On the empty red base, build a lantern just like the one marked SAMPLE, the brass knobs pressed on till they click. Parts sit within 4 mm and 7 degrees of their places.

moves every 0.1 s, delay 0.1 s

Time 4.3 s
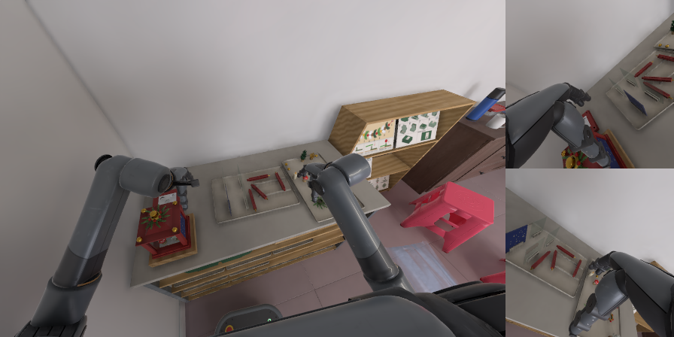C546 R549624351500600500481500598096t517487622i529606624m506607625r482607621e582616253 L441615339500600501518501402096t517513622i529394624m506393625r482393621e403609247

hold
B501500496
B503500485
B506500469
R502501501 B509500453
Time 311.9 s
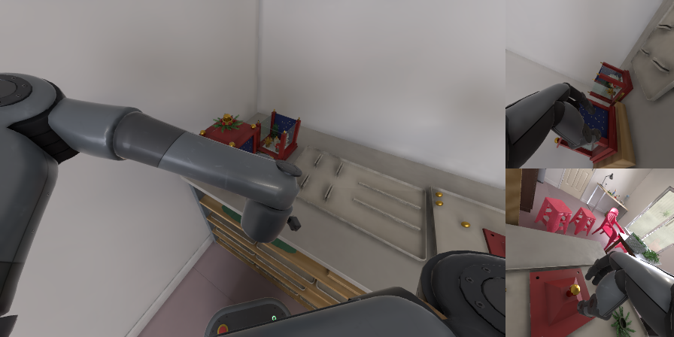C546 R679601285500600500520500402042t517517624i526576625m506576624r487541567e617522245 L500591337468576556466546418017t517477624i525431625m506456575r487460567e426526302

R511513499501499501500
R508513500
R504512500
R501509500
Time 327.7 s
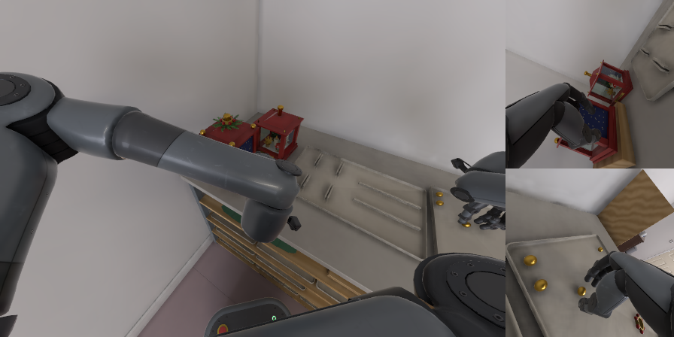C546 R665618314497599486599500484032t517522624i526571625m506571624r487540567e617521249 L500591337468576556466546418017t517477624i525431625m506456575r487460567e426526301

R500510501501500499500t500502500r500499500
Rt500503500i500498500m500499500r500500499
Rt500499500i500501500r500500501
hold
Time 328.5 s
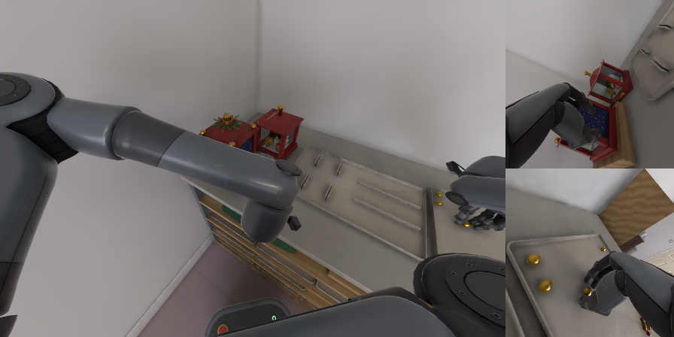C546 R666621315499599487599499484022t517528624i525567625m506566624r487540567e618522252 L500590337468576556466546418017t517477624i525431625m506456575r487460567e426526302

Rt500504500i500495500m500495500
Rt500504500i499495500m500495500
Rt500504500i499494500m500495500
Rt500499500i499494500m500500499
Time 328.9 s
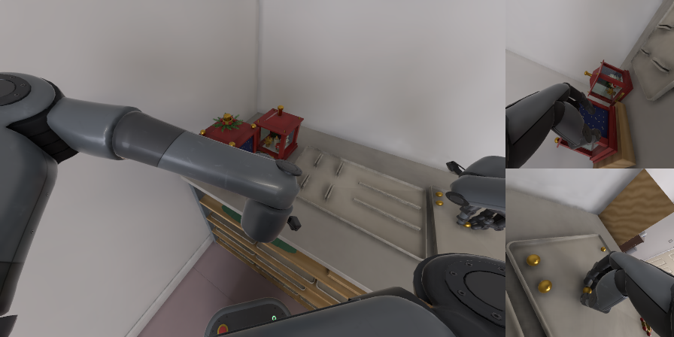C546 R666621315499599487599499484014t517532624i525564625m506561625r487540566e618522252 L500590337468576556466546418017t517477624i525431625m506456575r487460567e426526302

Ri499493500m500501500
Ri499492499
Ri499491499
Rt500502500i499494499
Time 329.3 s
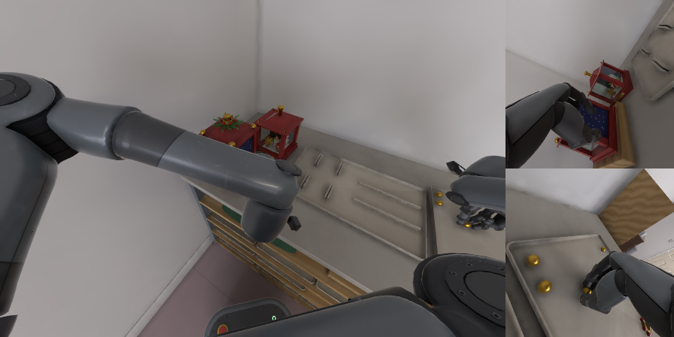C546 R666621315499599487599499484014t517530624i525559626m506562625r487540566e618522252 L500590337468576556466546418017t517477624i525431625m506456575r487460567e426526302

Rt500507499m500497499
Rt501511497i500496498m500496498r500500497
hold
Rt502510498i499493498m500496499r500500497
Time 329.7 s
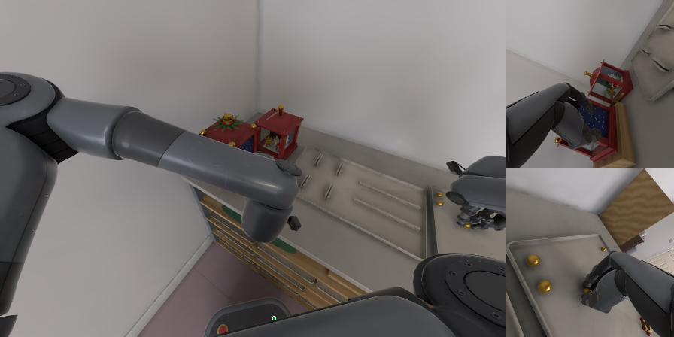C546 R666621315499599487599499484010t516532624i524558626m506560624r487540565e618522252 L500590337468576556466546418017t517477624i525431625m506456575r487460567e426526302

Rr500500497
Rr500500497
Rr500500497
hold
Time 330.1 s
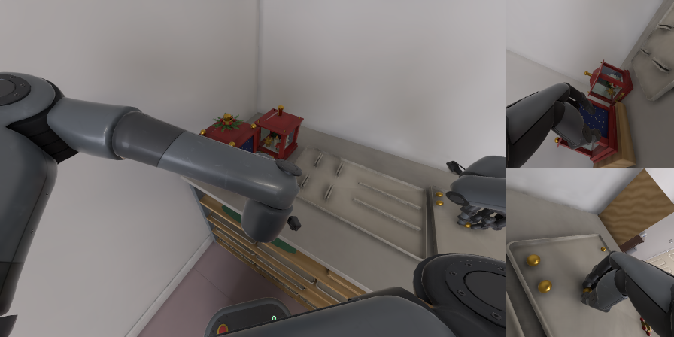C546 R666621315499599487599499484010t517533624i524557626m506560625r487540561e618522252 L500590337468576556466546418017t517477624i525431625m506456575r487460567e426526302

R498503501r500501497
R498502501
hold
R499501500r500501498
hold
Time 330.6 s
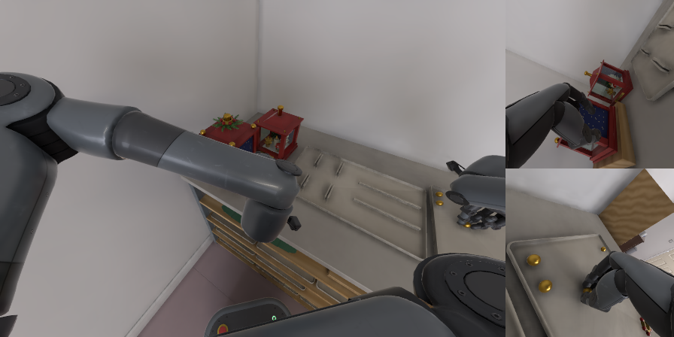C546 R665621315499599487599499484009t517533624i524557626m506560625r487541558e617522252 L500590337468576556466546418017t517477624i525431625m506456575r487460567e426526302

hold
R499492500
R498481501
R494469505500495500500t501507498i500495498m500498499
